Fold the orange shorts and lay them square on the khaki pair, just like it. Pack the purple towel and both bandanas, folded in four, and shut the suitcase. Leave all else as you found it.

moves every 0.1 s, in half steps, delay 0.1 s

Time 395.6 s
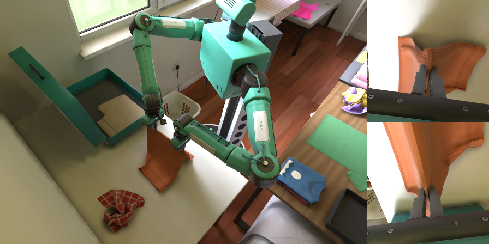C551 R475745436500600500433500425008e460642515 L511745403500600500433500426007e582678344

R496426508e504464520 L498424507
R497426505e505464519 L497426505
R497426505e505466519 L497426505499498498500
R497426505e507468521 L498426507
R495426509e507470521 L496426508
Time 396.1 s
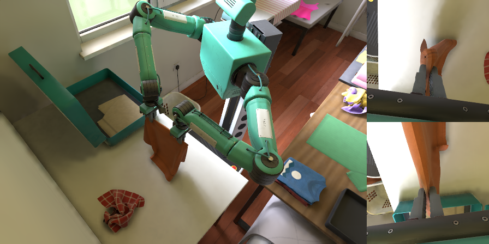C551 R473726437500600500434500425008e461632521 L510726405500600500433500425007e580672344

R487428513498500501500e503472526 L488430510498500501500
R477432516497502503500e501472530 L477432514497500503500
R471434519e501474533 L470434517497502503500
R471436519497502503500e501476533 L471436519497502503500
R471434519495500504500e501478533 L473434517495500504500
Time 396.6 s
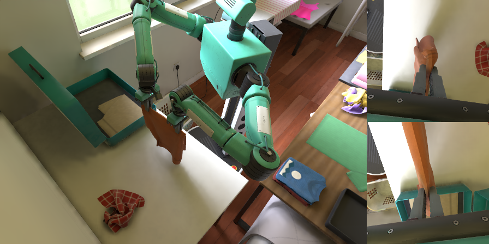C551 R469708439499600498433498426008e463623529 L506708407499600498433498425007e573665346

R471438521495500504500e501480533 L470438517495500504500
R457456530e495490538 L455456527
R438476538497502503500 L438476538497500503500
R426488546495502504500 L428488544495500504500
R425490547 L426490546495502504500
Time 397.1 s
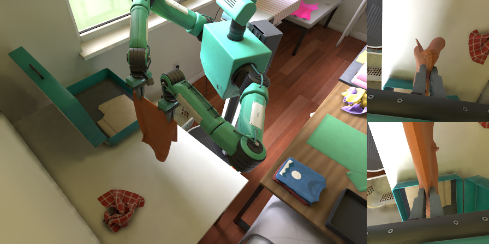C551 R458696446496600495433494426008e462619540 L495696413496600496433494426007e559658350

R430488545498500504500 L429488546495502504500
R432486543497500505500 L432488543495500504500e427484540
R432486543497500505500 L431488542497500505500e432484541
R430486545497500505500 L429488543497500505500e433486545
R429488543497502505500 L428490544495502504500
